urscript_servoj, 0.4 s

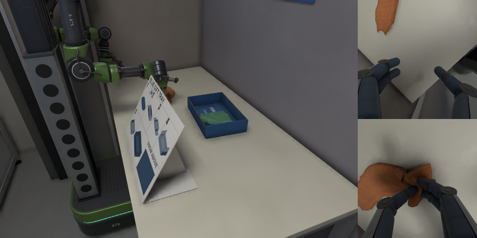R joints -7 -12 95 53 -63 102, 419 -68 40, 9 23 -97, -36 -90 -25, 0, tips 0 -7 146, 12 7 147, -12 8 146. L joints 8 -48 133 16 -100 21, 189 204 113, 37 4 -93, -78 -52 -34, 66, tips 0 42 146, 12 -41 146, -12 -41 147. Torso joints 748. Base. Camera 156 -1223 625, 24 81 -53, 95 -30 -4
servoj([-0.1282, -0.2071, 1.6649, 0.9276, -1.0984, 1.7836]) # right
rq_move(255) # right
set_thumb([0.000, -0.007, 0.146]) # right
set_index([0.012, 0.007, 0.147]) # right
set_middle([-0.012, 0.008, 0.146]) # right
servoj([0.1476, -0.8464, 2.3241, 0.2791, -1.7445, 0.3609]) # left
rq_move(122) # left
set_thumb([0.000, 0.042, 0.146]) # left
set_index([0.012, -0.041, 0.146]) # left
set_middle([-0.012, -0.041, 0.147]) # left
set_torso([0.748])
set_base([0.000, 0.000, 0.0000])

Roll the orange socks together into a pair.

servoj([-0.1491, -0.2038, 1.6819, 0.7835, -1.1285, 1.8761]) # right
set_thumb([0.000, 0.016, 0.133]) # right
set_index([0.012, -0.010, 0.139]) # right
set_middle([-0.012, -0.007, 0.139]) # right
rq_move(120) # left
set_middle([-0.012, -0.041, 0.146]) # left
set_base([0.000, 0.000, 0.0001])
